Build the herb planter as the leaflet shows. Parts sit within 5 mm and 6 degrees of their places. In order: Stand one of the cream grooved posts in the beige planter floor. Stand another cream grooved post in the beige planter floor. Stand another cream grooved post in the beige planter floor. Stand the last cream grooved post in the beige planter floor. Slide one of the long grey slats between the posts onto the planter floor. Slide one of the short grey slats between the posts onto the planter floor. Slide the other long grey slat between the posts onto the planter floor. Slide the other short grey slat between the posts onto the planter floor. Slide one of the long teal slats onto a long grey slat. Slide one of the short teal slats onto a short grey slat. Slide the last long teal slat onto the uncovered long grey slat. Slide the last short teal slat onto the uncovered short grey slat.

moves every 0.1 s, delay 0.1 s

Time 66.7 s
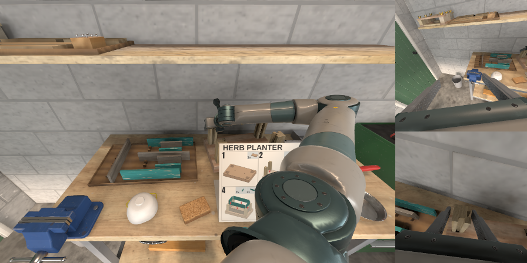C535 R521619429487570570598500519064e609555356 L393524216465555576591502540128e380544114 E451535

R501493497
R502486494
R503474489
R503465485
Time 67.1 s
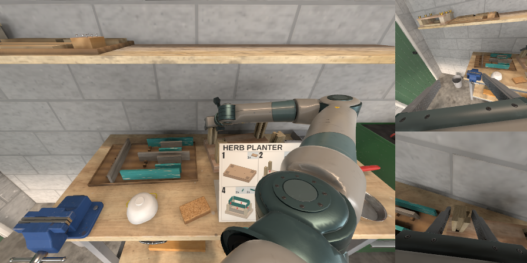C535 R521615427486570570598500519064e610554355 L393524216465555576591502540128e380544114 E451535

R503464484
R500468483500499500500
R492470479499497500500
R484471473499493500500
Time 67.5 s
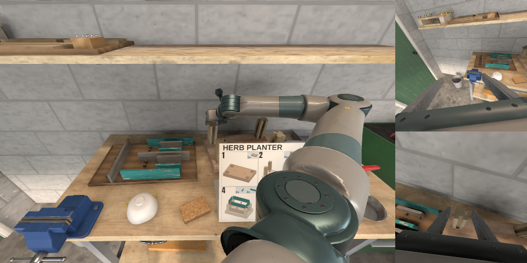C535 R521603422486570570598500521064e613553353 L393524216465555576591502540128e380544114 E451535

R474474467498487500500
R467480465498482499500
R461488466497479499500
R458496470497478499500
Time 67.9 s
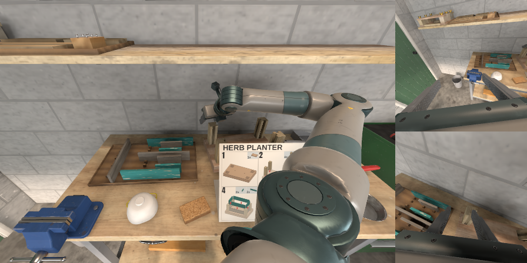C535 R510595410473572564592499539064e612553354 L393524216465555576591502540128e380544115 E451535

R456504474497478499500
R455509478497478499500
R455513482497478499500
R455515485498478499500
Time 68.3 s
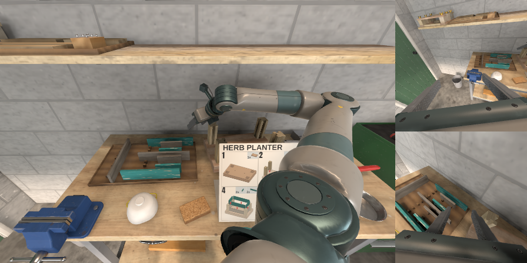C535 R494598402459575552578500562064e606554359 L393524216465555576591502540128e380544114 E451535

R455517487498478499500
R456518489498478498500e475505519
R456519491498478498500e473504519 Le504499496
R456519492498478498500e471505520
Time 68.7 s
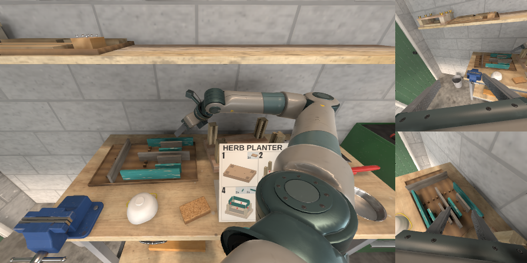C535 R478605398448577538559500581064e597557366 L393525216465555576591502540128e380544114 E451535

R457520493498478498500e468507520
R457520494499478498500e466506520
R457519496499478498500e464507519
R458519496499478498500
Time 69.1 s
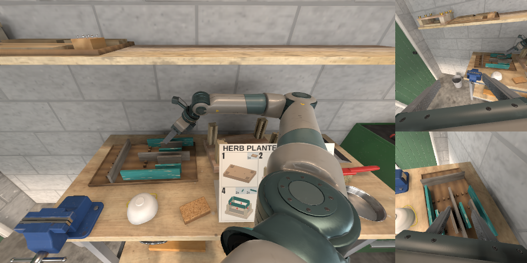C535 R462613396443579521535500594064e585559373 L393524216465555576591502540128e380544114 E451535

R459519496499478498500
R459520497500478498500
R457522498500480498500
R456523499500482498500
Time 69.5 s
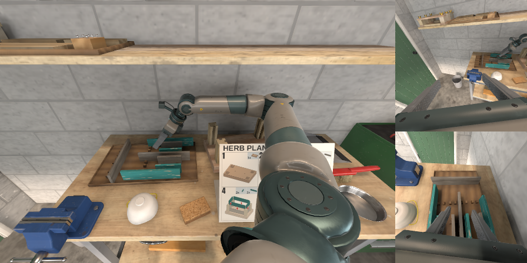C535 R447620395442581504508501600064e570562379 L393524215465555576591502540128e380544114 E451535

R460521500500487498500
R468519501500492499500
R481516500
R492513500
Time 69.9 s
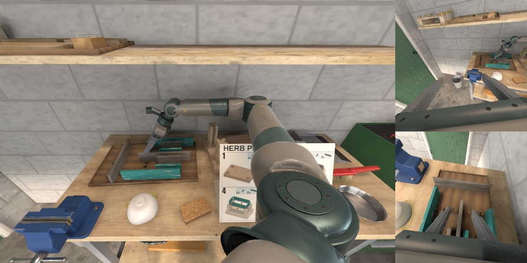C535 R435628395443582496496502600064e557567382 L394524215465555576591502540128e381544113 E451535

R499507500
hold
hold
hold
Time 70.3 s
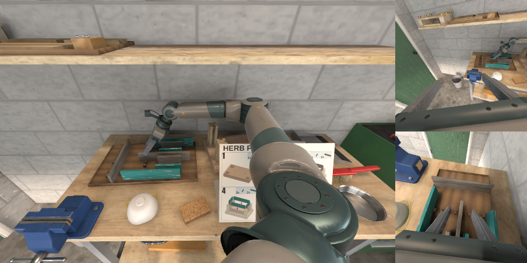C535 R434630396443582497496501600064e556568382 L394524215465555576591502540128e380544114 E451535

R501499499501500500470
R501499499
hold
hold
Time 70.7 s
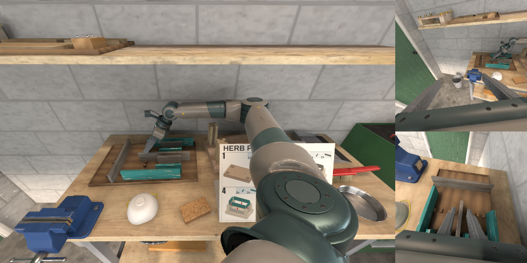C535 R434630396443582497496500600034e556567382 L394524215465555576591502540128e381544114 E451535

R501500499
R500506499
R500513499501500501500
R500522500
R501527500
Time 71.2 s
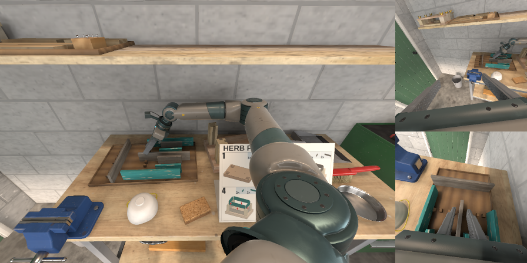C535 R434633396443582498496500600034e556569382 L393524215465555576591502540128e381544114 E451535

R501525500
R501517500e496504500
R501508499
hold
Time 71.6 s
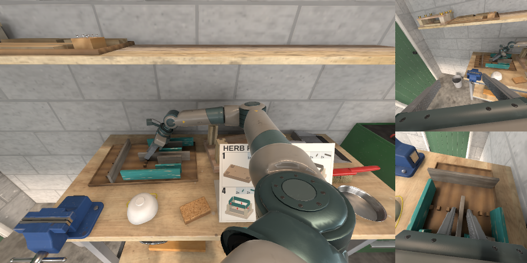C535 R434641396442582498496500600034e555572381 L394524215465555576591502540128e381544113 E451535

R501500499
hold
hold
hold
R501499499500500500466
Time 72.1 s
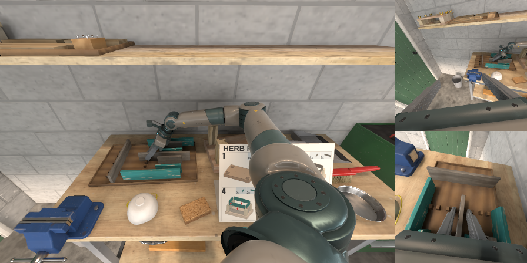C535 R434642396442582498496499600034e555572381 L393525215465555576591502540128e381544113 E451535

hold
hold
hold
R501498500
R501492500
